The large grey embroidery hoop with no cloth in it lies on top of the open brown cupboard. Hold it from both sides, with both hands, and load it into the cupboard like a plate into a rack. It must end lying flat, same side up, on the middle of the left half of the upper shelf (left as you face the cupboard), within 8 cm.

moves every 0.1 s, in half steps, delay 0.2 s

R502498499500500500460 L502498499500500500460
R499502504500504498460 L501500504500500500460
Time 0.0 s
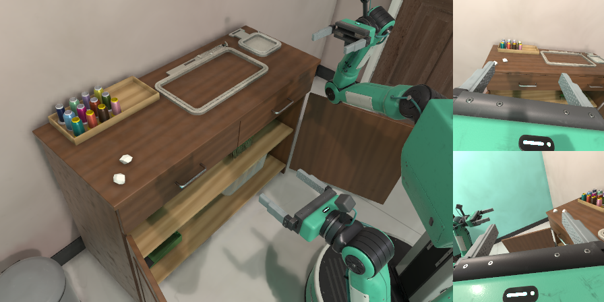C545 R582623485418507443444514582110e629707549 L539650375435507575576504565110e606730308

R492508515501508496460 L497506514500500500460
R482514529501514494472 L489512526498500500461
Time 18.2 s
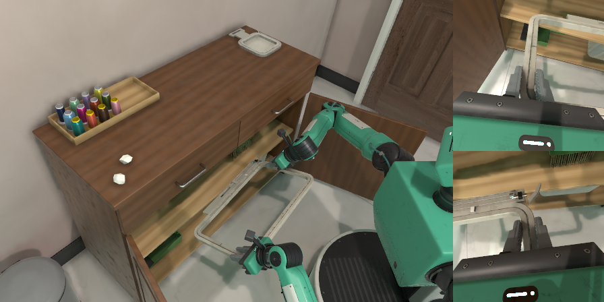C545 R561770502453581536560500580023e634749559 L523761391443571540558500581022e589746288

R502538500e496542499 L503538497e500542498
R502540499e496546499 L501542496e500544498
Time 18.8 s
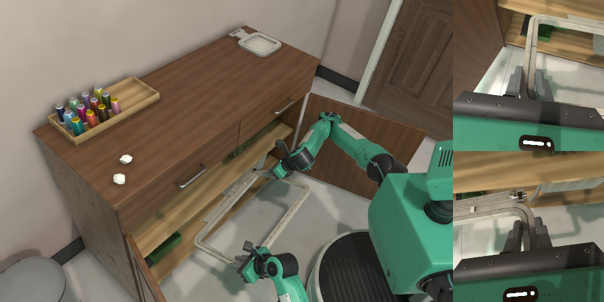C545 R561784502453581536560499580023e634763559 L523775391443571540558500581022e589761288

R502538500e497546497 L500538498e500542500
R500538500e499546498 L500538498e500542500
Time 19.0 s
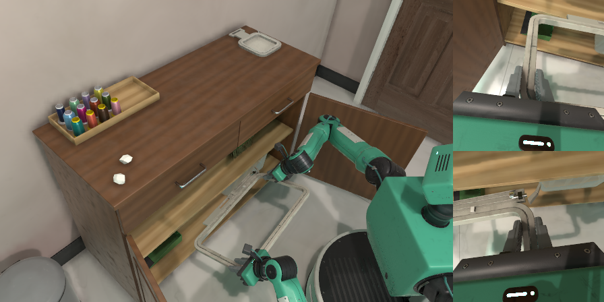C545 R561788502453581536560499580023e634767559 L523780391443571540558500581022e589765288

R500536500e498540500 L501536496e500538500
R502536499e498540500 L500536498e500540500
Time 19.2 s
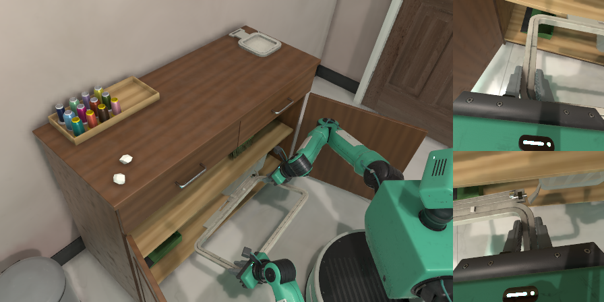C545 R561793502453581536560499580023e634772559 L523784391443571540558500581022e589770288

R502534500e498540500 L500536498e500540500
R502530500e496540499 L500532498e500536500
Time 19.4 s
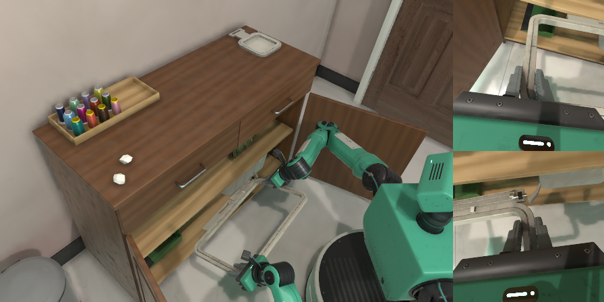C545 R561797502453581536560500580023e634776559 L523789391443571540558501581022e589774288

R502524500e494540499 L502524499e498532500
R502518499e494532499 L502516499e498526500
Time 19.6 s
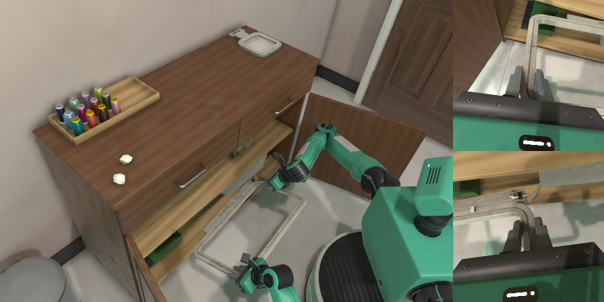C545 R561801502453581536560499580023e634780559 L523793391443571540558500581022e589778288

R502510500e496520499 L500510498e500518500
R502504500 L500504498
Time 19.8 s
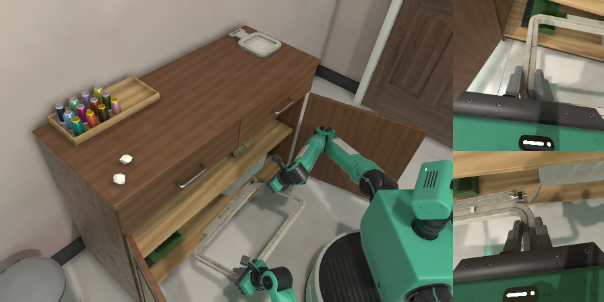C545 R561804502453581536560499580023e633785559 L523796391443571540558500581022e589782288

hold
hold
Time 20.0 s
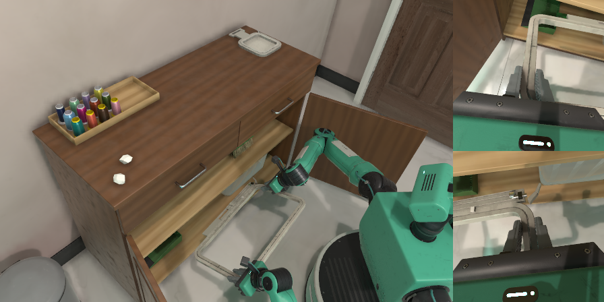C545 R561806502453581536560500580023e633787559 L523797391443571540558501581022e589783288

hold
R496500499503502503500 L492506498502500507500
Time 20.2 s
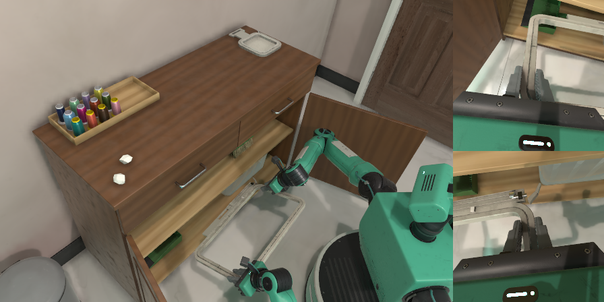C545 R561806502453581536560500580023e633787559 L523798391443571540558501581022e589784288

R490502499506504508500e487502495 L479514501506502510500
R479504501510506511500e483504496 L464524505509504515500
